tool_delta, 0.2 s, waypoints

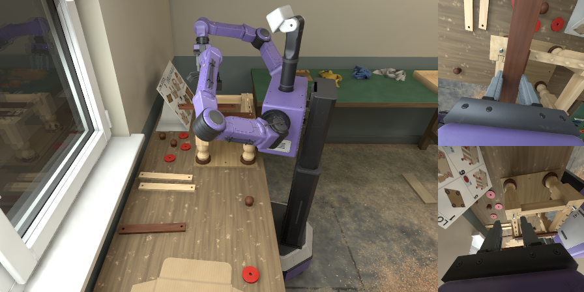R -83 556 1428, 1 90 -43, 100 0 3, 40. L -35 600 1111, -1 100 -1, 2 1 100, 35. Base. Camera 897, 0 60 80, 100 0 0

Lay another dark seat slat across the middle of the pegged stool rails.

R500500500500500500500 L453555502499500500485 B500500500
